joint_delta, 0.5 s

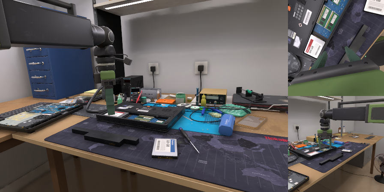R joints 43 206 0 -90 51, 582 -497 88, 0 0 -100, -100 7 0, 70. Torso joints 594. Camera -52 -419 272, 92 -31 -22, -33 -94 -5

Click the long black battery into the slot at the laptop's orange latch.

R530428501497839500
